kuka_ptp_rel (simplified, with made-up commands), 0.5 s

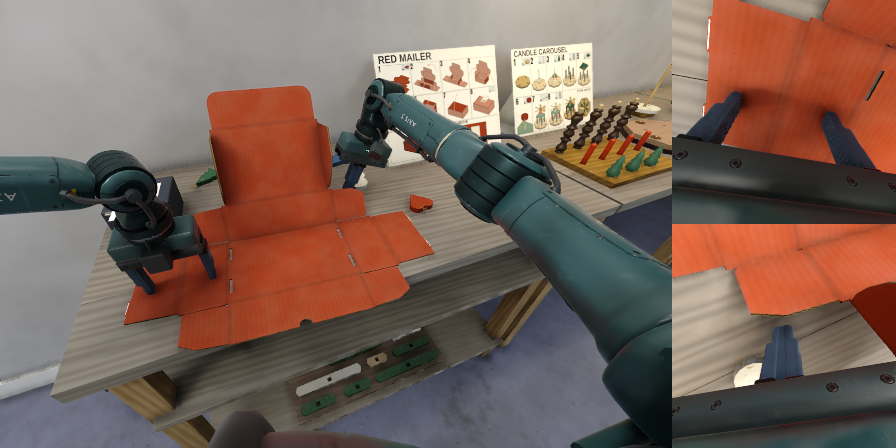R joints 83 18 -63 29 -97 91 -171, 655 -210 42, 4 32 -95, -2 95 32, 0. L joints 110 31 -121 97 -80 66 -116, 494 147 16, 9 1 -100, 6 -100 0, 89. Torso joints 271. Base. Camera 110 -23 409, 74 -21 -64, -28 -96 0

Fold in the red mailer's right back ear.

R: PTP_REL {A1 -0.29, A2 0.80, A3 0.06, A4 1.65, A5 0.09, A6 0.19, A7 0.80}
L: GRIP(89.6)
